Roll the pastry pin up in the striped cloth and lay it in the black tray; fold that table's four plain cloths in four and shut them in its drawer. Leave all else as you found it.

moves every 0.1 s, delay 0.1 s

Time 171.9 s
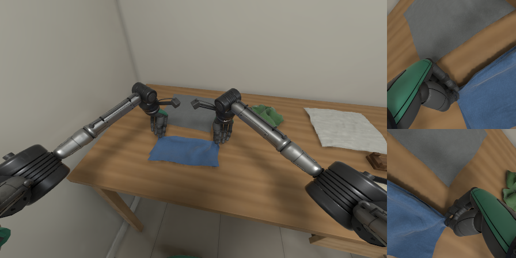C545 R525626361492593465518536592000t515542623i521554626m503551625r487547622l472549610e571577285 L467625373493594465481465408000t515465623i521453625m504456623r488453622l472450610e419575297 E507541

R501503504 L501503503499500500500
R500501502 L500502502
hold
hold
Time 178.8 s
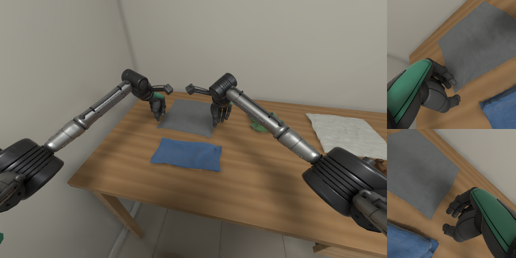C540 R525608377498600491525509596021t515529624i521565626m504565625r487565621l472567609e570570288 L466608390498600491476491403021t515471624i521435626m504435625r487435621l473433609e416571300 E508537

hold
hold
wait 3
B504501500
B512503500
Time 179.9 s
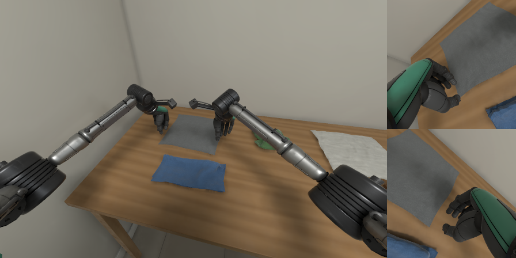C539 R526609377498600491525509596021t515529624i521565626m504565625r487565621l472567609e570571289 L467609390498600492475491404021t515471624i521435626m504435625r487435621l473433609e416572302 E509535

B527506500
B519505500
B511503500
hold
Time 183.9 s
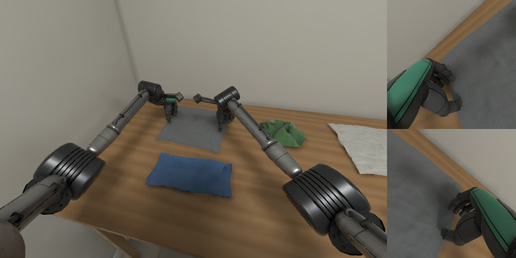C541 R531615388500600501529499596041t515519624i521575626m504575625r487575621l472577609e558573286 L475614406501600503470503405041t515481624i521425626m504425625r487425621l473423609e436574303 E509535

R501504501e503497501 L500504501
L500502500
hold
hold
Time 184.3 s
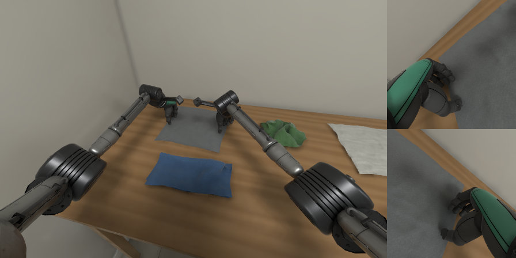C541 R531617389501600501529499596041t515519624i521575626m504575625r487575621l472577609e559573286 L475616406501600503470503405041t515481624i521425626m504425625r487425621l473423609e436574303 E509535

L500500499
R500502499 L500502499
R500504499 L500504500
R500505500 L500505500
R500505500 L500504500
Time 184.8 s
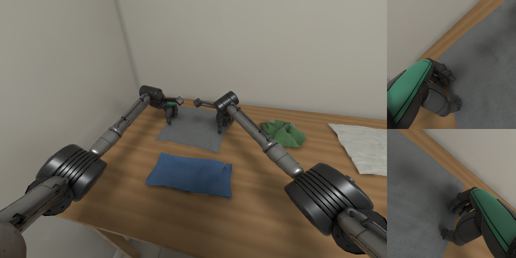C541 R531618389501600501529499596042t515518624i521575626m504575625r487575621l472577609e558573286 L475617406501600503470503405041t515481624i521425626m504425625r487425621l473423609e437574303 E509535

R501505500 L500505500
R501506500 L500506500
L500507500
hold
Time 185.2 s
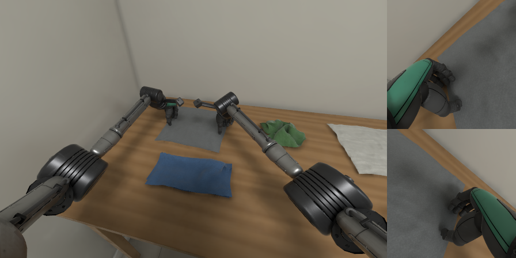C541 R531618389500600501529499596041t515519624i521575626m504575625r487575621l472577609e558573287 L475618407501600503470503405041t514481624i521425626m504425625r487425621l473423609e437574304 E509535

Lt501501500
R500507500
hold
Rt501499501 Lt502502501
R501506501
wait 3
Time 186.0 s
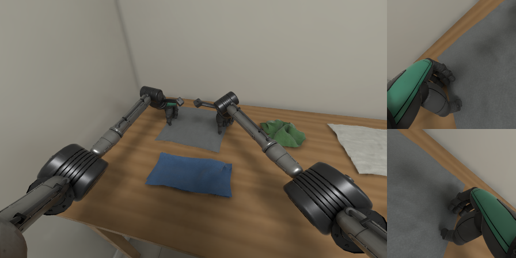C541 R531618389500600501529499596041t515519625i521575626m504575625r487575621l472577609e558573287 L475618407501600503470503405041t514481624i521425626m504425625r487425621l473423609e437574304 E509535

Rt500505500i500495500m500495500r500496500l500495500 Lt501497500i500505499m500504500r500504500l500505500
Ri500494500r500495500 Lt501496500i500506500m500505500r500505500
R500507500499500500500t500506500i500494500m500495500r500495500l500495500 Lm500505500l500506500
Rt500506500i500494500m500495500r500495500l500495500 Lt501496500i500504500m500505500r500505500l500505500
Rt501506500i500494500m500495500r500495500l500495500 Lt501496500i500506500m500505500r500505500l500505500
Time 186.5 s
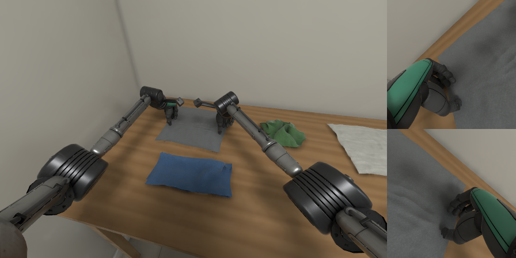C541 R531618389500600500529500596032t514521625i521568626m504569625r487569621l472571609e558573287 L475618407501600503470503405033t514480624i521431626m504431625r487430621l472430609e437574304 E509535

R501506502t501507500i500494500m500495500r500495500l500495500 Lt501495500m500505500l500505500
Rt501508500i500494500m500495500r500495500l500495500 Li500505500m500505500r500505500l500505500
Rt501508499i500494500m500495500r500495500l500495500 Lt501494500i500506500m500505500r500504500l500505500
Rt501509499i500493500m500495500r500495500l500495500 Lt501494500i500505500m500505500r500505500l500505500
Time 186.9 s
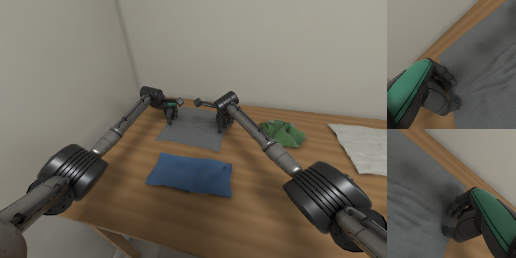C541 R531618389500600500529500596021t515526625i521561626m504563625r487563621l472564609e558572287 L475618407501600503470503405026t514478625i521438626m504437625r487436621l472436609e437574304 E509535

Rt500508499i500493499m500495500r500495500l500495500 Lt501493500i500506500m500505500r500505500l500505500
R501507501t500506500i500492499m500495500r500495500l500495500 Lt501493500i500506500m500505500r500505500l500505500
Rt500505500i500493499m500495500r500495500l500494500 Lt501492500i500506500m500505500r500505500l500505500
Rt500505500i500494500m500495500r500495500l501494500 Lt501491500i500506500m500505500r500505500l500505500
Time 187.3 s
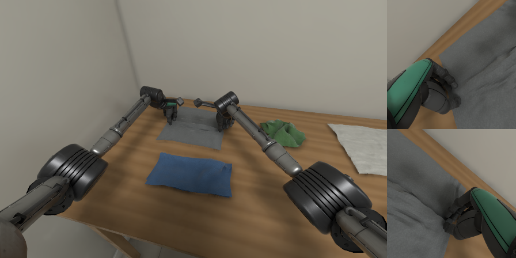C541 R531618390500600501529500596007t515533625i522554626m504556625r487557622l472558609e558573287 L475617407501600503470503405014t514474625i521445626m504444625r487442621l472442609e437574304 E509535

Rt500506500i499494499m500495500r500495500l501494500 Lt501491499i500506499m500505500r500505500l501505500
Rt500506500i499494499m500495500r500495500l500494500 Lt501491499i500507498m500505500r500505500l501505500
Rt500508499i499494498m500494499r500495500l500495500 Lt500491500m500505500r500505500l500505500
Rt501507498m500498499r500495500 Lt500493500m500505500r500505500l500504500
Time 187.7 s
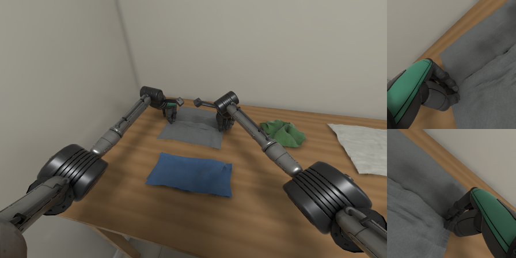C541 R531618390500600500529500596000t514536626i521551626m504550626r487550622l472550610e558573287 L475618407501600503470503405000t515466625i521453624m504450626r487449622l472449609e437574304 E509535

Rt503521492i499488495m500496497 Lt500492500r500504500
Rt505533485i498481492m501493496 Lt500490499
Rt506538481i497478490m501491495 Lt500490499
Lt501490499
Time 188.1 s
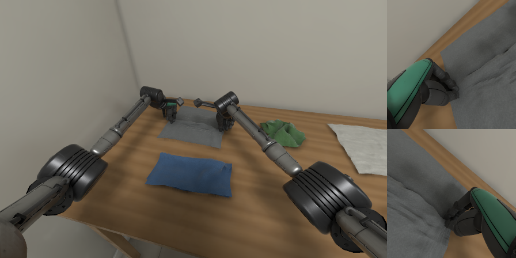C541 R531618390500600500529500596000t514539625i521550625m505550625r487547622l473549609e558573287 L475617407501600503470503405000t514462626i521452625m504453626r487453622l472451609e437575304 E509535

Rt506536481 Lt502484494i499505498m500504498
Rt506536481 Lt503470487i498514494m501507496
Rm500490495 Lt505459479i497520490m501510494
Lt505462481
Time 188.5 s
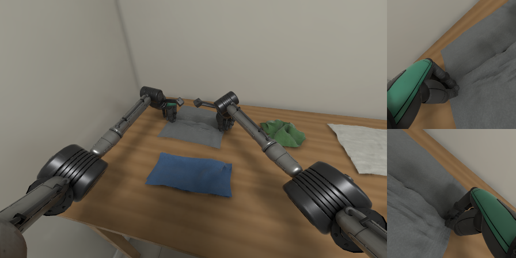C541 R531618389500600500529500596000t514539625i521550626m504550625r487547622l473549609e558573287 L475618407501600503470503405000t515455624i523451625m505454625r487453622l472451609e437575304 E509535

hold
Rt506536481i497478489
L500501501t504467482
L500502501t502480490i497511495m498502498r499492502l498493502
R501506500 L500504501t500510500i499490501m498483502r499482502l497478503
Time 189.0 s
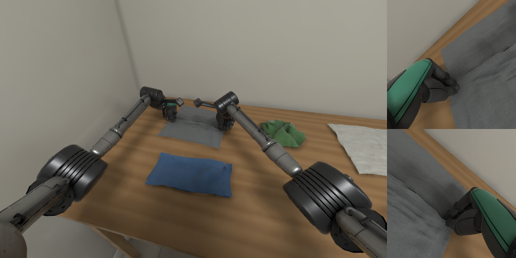C541 R531618389500600500529500596000t513542624i522549625m502549625r487547622l473549609e558573287 L475618406501600503470503405000t515453624i523450626m506454625r487452622l472451609e437575303 E509535

Rt507534482 L500503501t500528501i500470501m499469502r499467501l499469501
L499501501t501532501i499470500m499469501r500470499l502472498
L500499501t500531500i498470498m500478499r502482498
L500497501t500524498i497484497m499485498r502493498l502492498
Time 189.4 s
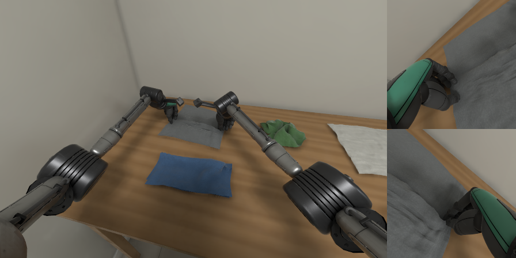C541 R531618389500600500529500596000t513543624i522549625m502550625r487547622l473549609e558573287 L475617407501600503470503405040t516478625i522422626m504424626r486419623l471418610e437574304 E509535

L501495502i499495499m500493499r501498499
L502494503499501500500t500503500i500502501m500498500
L503496505t499497501
L504497507499501501500t500495501
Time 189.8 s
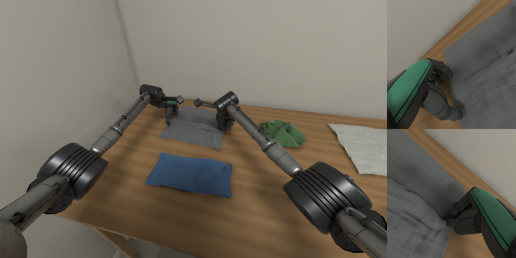C541 R531618389500600500529500596000t513543624i522549625m502550625r487547622l473549609e558573287 L475615407501600502470502405065t515495624i521414625m504415625r488415622l472413609e438572305 E509535

L504499507500502501500t500497500
L505498507500502500500
L504499507499501500500
L503499506499501500500
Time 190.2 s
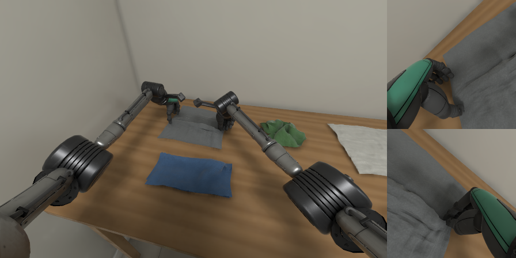C541 R531618389500600500529500596000t513543624i522549625m502550625r487547622l473549609e558573287 L477614410501600502468502405060t515491624i521415626m504415625r488415622l473413609e442568307 E509535

L503502504
Rm503490495 L501503503
L501503502
hold
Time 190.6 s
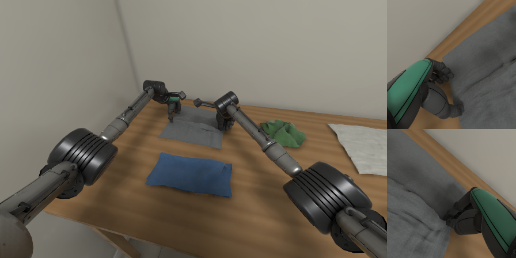C541 R531618389500600500529500596000t513543624i522549625m502550625r487547622l473549609e558573287 L478615411500600501467501406060t515491624i521415626m504415625r488415622l473413609e444567308 E509535

Rt507534482 L501502501
hold
L500501501
hold
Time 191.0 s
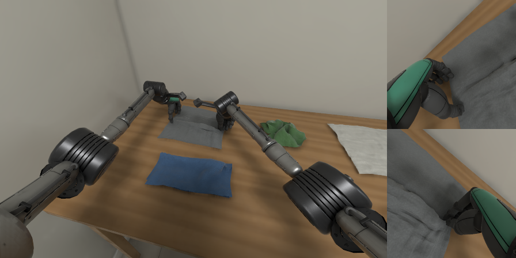C541 R531618389500600500529500596000t513543624i522549625m502550625r487547622l473549609e558573287 L478615411501600501467501406060t515491624i521415626m504415625r488415622l473413609e445567308 E509535

hold
hold
hold
L501502501
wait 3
L500501501
hold
L501502501
hold
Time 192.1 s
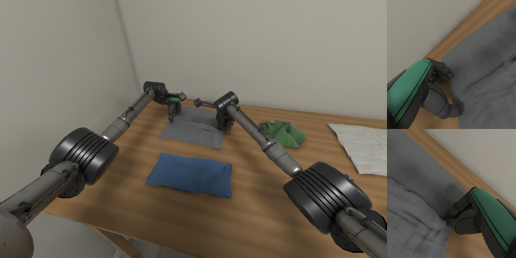C541 R531618389500600500529500596000t513543624i522549625m502550625r487547622l473549609e558573287 L478616411501600501467501406060t515491624i521415626m504415625r488415622l473413609e445566308 E509535

hold
hold
L500502501
L500504501
L500505501
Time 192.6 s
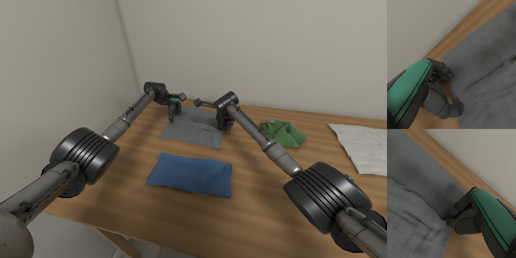C541 R531618389500600500529500596000t513543624i522549625m502550625r487547622l473549609e558573287 L478617411501600501467501406060t515491624i521415626m504415625r488415622l473413609e445566308 E509535

L500505500
L500505500
L500506501
L500507501
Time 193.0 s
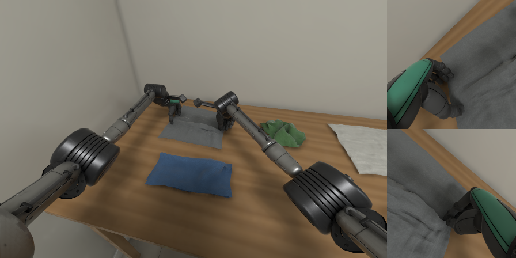C541 R531618389500600501529500596000t513543624i522549625m502550625r487547622l473549609e558573287 L478618411501600501467501406061t515492624i521416626m504416625r488415622l473413609e446567308 E509535

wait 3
Lt500499501i501500500
Lt500498501
hold
L500508500i500499499
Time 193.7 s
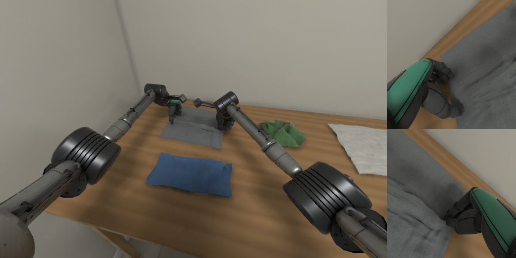C541 R531618389500600501529499596000t513543624i522548625m502550625r487547622l473549609e558573287 L478618411501600501467501406060t515491625i521416626m504416625r488415622l473413609e446566308 E509535

Lt500499500r500502500l500502500
Lt501495500i500503500m500501500r500506500l500506500
Lt501491499i500505500m500503500
Li500505500r500504500l500504500
L499507501t501493500m500503500r500503500l500503500
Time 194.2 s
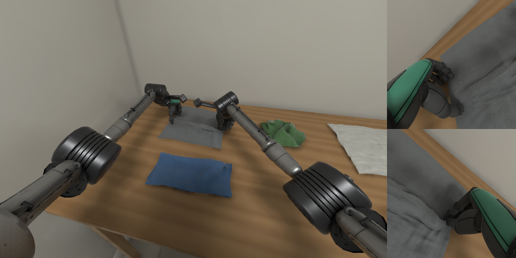C541 R531618389500600501529499596000t513543624i522548625m502550625r487547622l473549609e558573287 L478618411500600501467501406055t514488624i521419625m504417625r488420622l473419609e446566308 E509535

Lt501496500i500503500m500504500r500504500l500504500
Lt501497500r500504500
Lt500498500r500503500l500503500
L500507501499500501500m500502500r500503500
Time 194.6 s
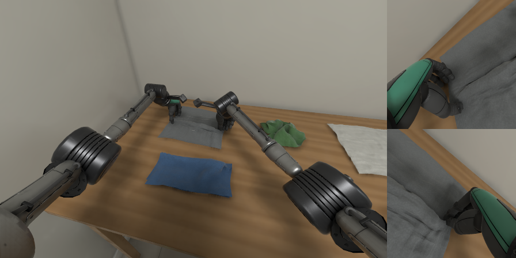C541 R531618389500600501529499596000t513543624i522548625m502550625r487547622l473549609e558573287 L478618411500600501467501406050t515486624i521422625m504421625r488425622l472423609e446566308 E509535

hold
Ll500501500
L499507500l500501500
hold
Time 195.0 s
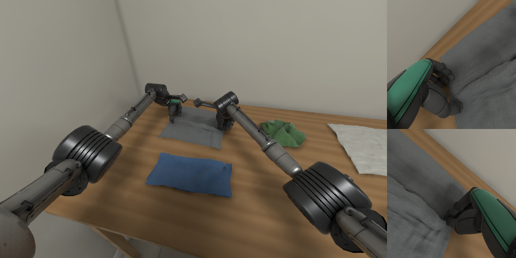C541 R531618389500600501529499596000t513543624i522548625m502550625r487547622l473549609e558573287 L478618412500600501467500406049t515486624i521423625m504422625r488428622l472426609e447566309 E509535

L499508500r500501500l500501500
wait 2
Lt501491499i500504500m500503500
Lt502479496i499510499m500506499
Lt503467492i499517497m500510498
L499507500t503469490i499519496m500511498r500503500l500503500
Lt502479493i500515497m500510499r500506500l500506500
